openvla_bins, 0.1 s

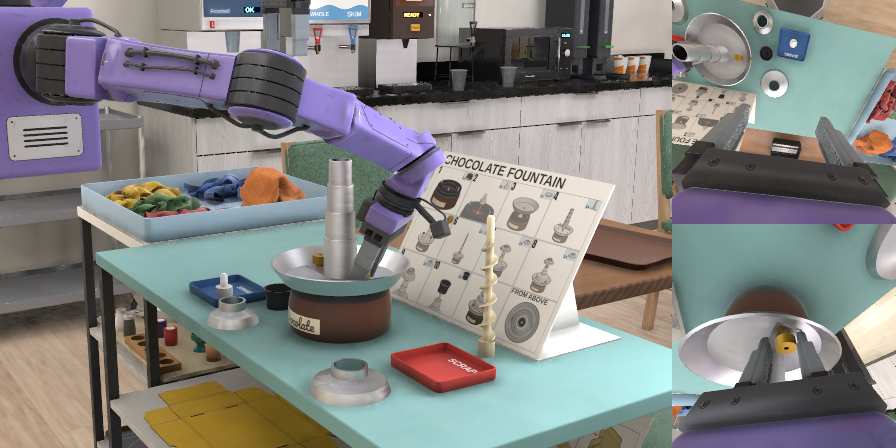R 45 76 1517, -39 85 36, -36 21 -91, 36. L -93 -324 1719, 0 97 23, -53 -19 83, 94. Base. Camera 537, 0 -97 -23

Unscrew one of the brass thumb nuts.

128 127 128 130 172 139 98 128 128 128 128 128 128 255 128 128 128
